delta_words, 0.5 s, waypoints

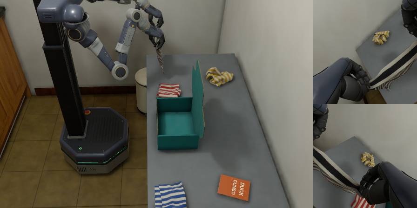R -4 1006 1545, 3 100 1, 99 -3 16, 0, tips 16 44 122, 21 58 124, 4 58 124, -13 54 122, -27 57 109. L -9 1006 1739, 3 100 -1, -99 3 12, 0, tips 16 -43 121, 21 -57 124, 4 -58 124, -12 -55 122, -28 -57 109. Base. Camera 2044, 0 69 72, 100 0 0

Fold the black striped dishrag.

R left 45 down 17 near 1 tipaway 0t501506498i499495499m500499500r500500500l500501500 L left 45 down 17 near 1 tipaway 0t500495498i500504499m500500500r500500500l500500500 B500500500
